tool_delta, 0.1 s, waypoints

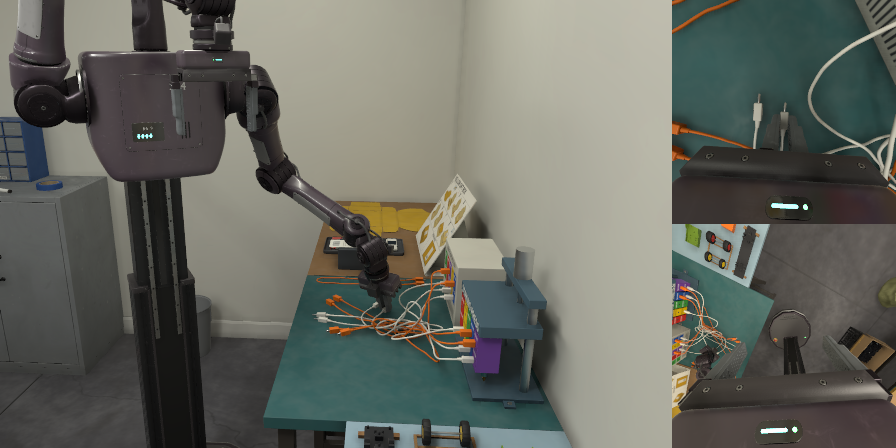R -199 115 935, 0 100 0, -89 0 -45, 110. L 145 687 1442, 23 92 33, 82 0 -57, 11. Base. Camera 706, 0 29 96, 100 0 0

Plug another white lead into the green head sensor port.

R500500499500500500500 L501500498500500499489 B500500500
